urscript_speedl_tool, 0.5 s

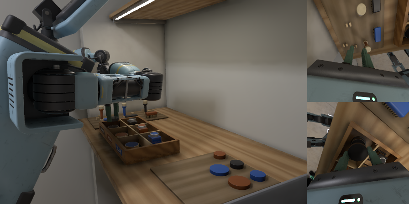R -199 277 1069, -1 100 -1, 34 1 94, 56. L -276 203 1299, 0 100 0, -3 0 -100, 24. Base. Camera 358, -1 19 98, 100 4 0

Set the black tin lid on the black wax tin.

speedl(in_tool([0.007, 0.004, 0.010, 0.00, 0.00, 0.00]), a=5) # right
rq_move(150) # right
speedl(in_tool([0.000, 0.000, 0.000, 0.00, 0.00, 0.00]), a=5) # left
rq_move(199) # left
set_base([0.000, 0.000, 0.000])
